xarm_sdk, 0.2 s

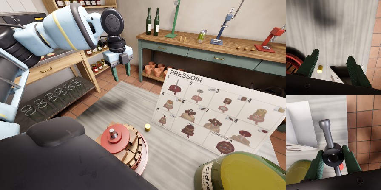R 541 -358 177, 1 0 -100, 13 -99 0, 38. L 500 321 230, 0 0 -100, 97 -25 0, 59. Base. Head 30 45. Camera 213 41 489, 61 35 -71, 50 -87 0
right.set_servo_cartesian([540.6, -358.3, 177.2, -180.0, -0.4, 7.2])
right.set_gripper_position(290)
left.set_servo_cartesian([499.6, 320.6, 230.5, 179.8, -0.1, 75.3])
left.set_gripper_position(457)
base.move(0.0, 0.0, 0.0)
head.move(30.1, 45.0)

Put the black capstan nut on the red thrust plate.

right.set_servo_cartesian([515.6, -326.6, 221.8, -180.2, 0.0, 12.1])
right.set_gripper_position(213)
left.set_servo_cartesian([499.5, 320.7, 230.4, 179.8, -0.1, 75.3])
base.move(-0.1, 0.1, 0.0)
